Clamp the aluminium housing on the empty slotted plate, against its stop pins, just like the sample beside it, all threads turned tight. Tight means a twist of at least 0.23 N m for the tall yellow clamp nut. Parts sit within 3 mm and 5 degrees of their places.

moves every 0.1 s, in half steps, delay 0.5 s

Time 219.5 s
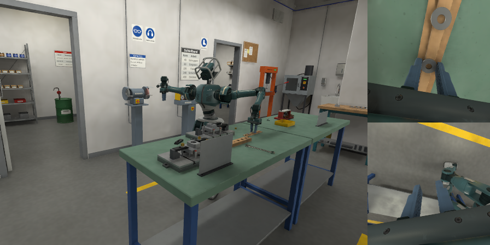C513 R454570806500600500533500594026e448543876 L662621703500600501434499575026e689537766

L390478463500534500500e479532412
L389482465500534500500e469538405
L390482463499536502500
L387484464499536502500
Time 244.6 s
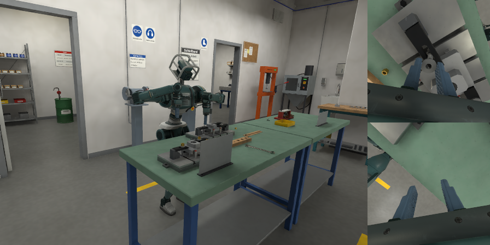C513 R496577634500600500518500402044e425546638 L551597659499600500505500600026e587551724

L501512498
L500510500
L500510500
L500508500
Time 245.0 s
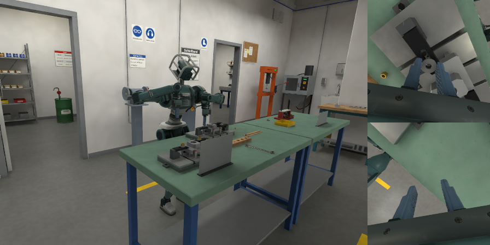C513 R496577634500600500518500402044e425546638 L549599659499600500506500600026e586552724

hold
L500500500
hold
hold
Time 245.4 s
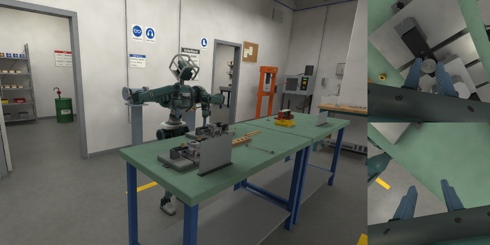C513 R496578634500600500518500402044e425546638 L550601659499600500506500600026e586553724

L500500500500500500512
hold
hold
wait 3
R508506503506498494504 L501472503500498500500
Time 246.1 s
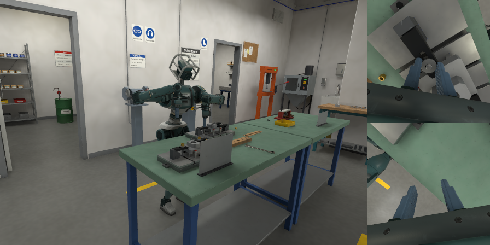C513 R496578634500600500518500402044e425546638 L550602659499600500506500600029e586554724

R520514506514492485500 L504446505500494500500
R531522511521488475500 L515438517499480497500
R539528514525484469500 L530448531501460498497e531460525
R543530514529482464500 L547472548500440500500e552472544
R545528515528482461500 L558496557500426500500e562494558
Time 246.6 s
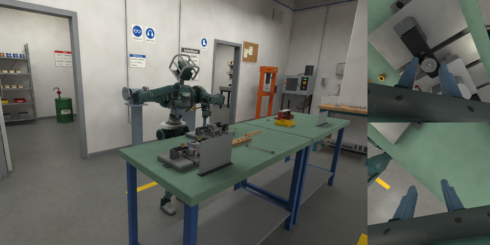C513 R496578634501600500519500402044e425546638 L550601659499600500506500600038e586554724

R545528515526484460500 L562510562500422500500e562504562
R544528517526484460500 L563510561502420501500e555506562
R543526514525484459500 L563508561502420501500e551512565
R543524514523486458500 L562510562502420501500e548510570
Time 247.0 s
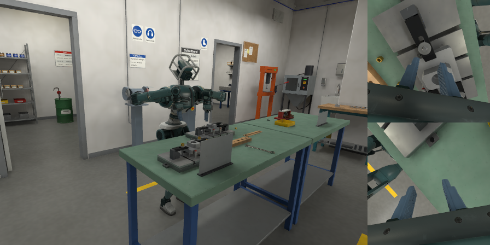C513 R503583636519597517529511405048e422548640 L554589664500600500485500599035e590547727

R543524514521488457500 L562508562500418500500e544504572
R542524513521488457500 L562508562500420500500e538508570
R540522512521488454500 L562508562500420500500
R540522512521490454500 L562510562502420501500
